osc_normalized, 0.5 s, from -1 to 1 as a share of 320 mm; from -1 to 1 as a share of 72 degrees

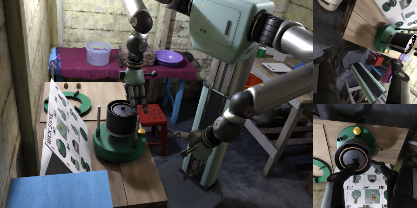R 511 -61 260, 4 5 -100, 34 94 6, 26, tips 0 -23 145, 23 98 133, 0 21 147, -23 97 134. L 543 249 224, -4 -55 -83, -7 -83 55, 126, tips 0 76 145, 23 -74 146, 0 -74 147, -23 -74 146. Base. Camera 1170 642 846, -65 -56 -52, -71 69 14

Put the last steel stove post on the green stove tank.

[0.006, -0.453, 0.013, -0.010, 0.001, 0.164, 0.59, 0.000, 0.000, 0.000, 0.000, -0.004, 0.003, 0.000, 0.000, 0.000, 0.000, -0.003, 0.003, 0.000, -0.001, 0.000, 0.000, 0.000, 0.000, -1.00, 0.000, 0.000, 0.000, 0.000, 0.000, 0.000, 0.000, 0.000, 0.000, 0.000, 0.000, 0.000, 0.000, 0.000, 0.000]
